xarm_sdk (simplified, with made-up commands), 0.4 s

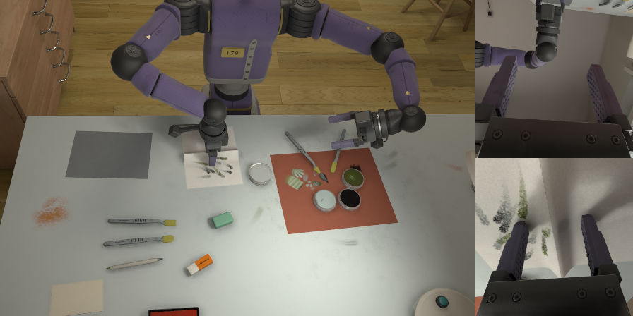R 351 -90 13, 0 0 -100, -100 -7 0, 51. L 392 209 161, -11 -90 -42, 99 -12 0, 68. Camera 983 -156 958, -54 12 -83, 8 99 9
right.set_servo_cartesian([350.6, -90.2, 12.9, 180.0, -0.1, -86.0])
right.set_gripper_position(644)
left.set_servo_cartesian([391.7, 209.3, 160.7, 180.0, 65.0, 83.0])
left.set_gripper_position(850)

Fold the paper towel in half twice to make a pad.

right.set_servo_cartesian([349.9, -90.5, 11.9, 179.9, -0.1, -86.0])
right.set_gripper_position(518)
left.set_servo_cartesian([391.7, 209.1, 160.8, 180.0, 65.0, 83.0])
